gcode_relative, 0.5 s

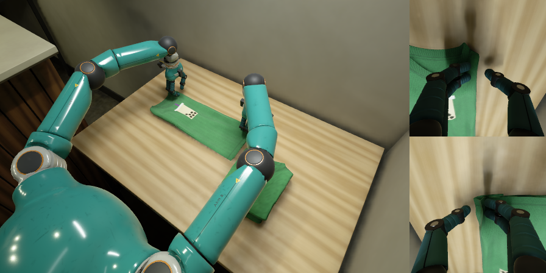R 719 -95 829, 16 0 -99, -99 -1 -16, 25, tips 0 -22 145, 12 20 146, -12 20 147. L 711 275 833, 12 1 -99, 99 0 12, 24, tips 0 21 145, 12 -20 147, -12 -20 146. Base. Camera 92 -351 1578, 49 39 -78, 60 -80 -2

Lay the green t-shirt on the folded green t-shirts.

T1 G91 G1 X-0.4 Y0.0 Z17.5 A0.2 B0.4 C-2.2 S26.3
T1 M100 (thumb) 0.0 -1.7 0.0
T1 M100 (index) 0.0 2.4 -0.3
T1 M100 (middle) 0.0 2.1 0.0
T2 G91 G1 X-1.4 Y-1.7 Z18.8 A-0.3 B0.0 C1.8 S26.3
T2 M100 (thumb) 0.0 2.2 -0.2
T2 M100 (index) 0.0 -1.8 0.5
T2 M100 (middle) 0.0 -1.9 -0.1
